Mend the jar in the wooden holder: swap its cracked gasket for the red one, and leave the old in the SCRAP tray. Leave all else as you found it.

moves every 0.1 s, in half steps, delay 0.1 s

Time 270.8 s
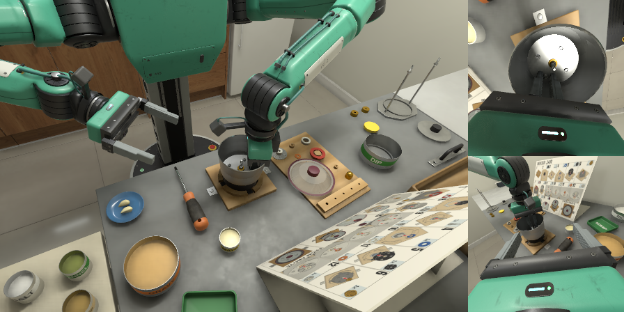C547 R469592342594526478477500403110e328555360 L516626349500600500501500600015e574545418

L497478503500508500500e496488502
L497482503500548500500e500498500
L499492504500590500500e506514500
L502498504500610500500e508522499
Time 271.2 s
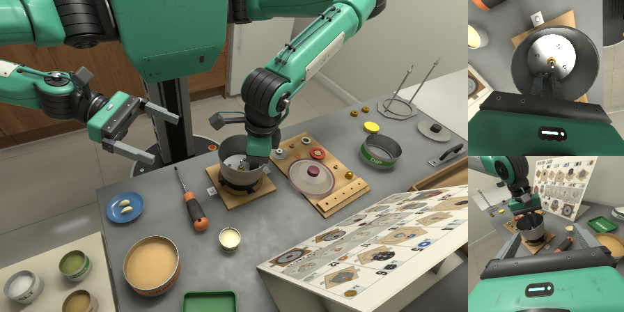C547 R469592342594526478477500403110e328555360 L516623349500600500507500600015e574543419

L500500503500614500500
L502498501500614500500
L500500503500614500500e505524497
L502498501500614500500
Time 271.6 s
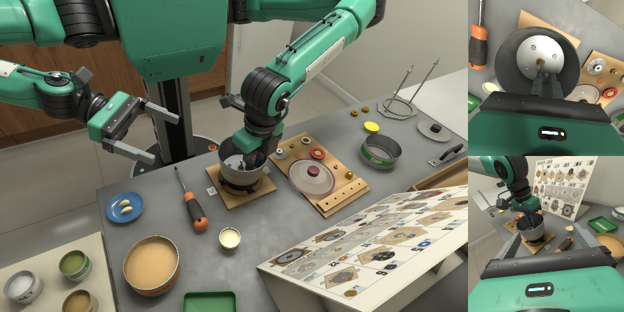C547 R469592342594526478477500403110e328554360 L515623349500600500582500557015e576548419

L500498503500614500500e504518498
L500498503500614500500
L500498503500614500500e501512498
L502500504500614500500
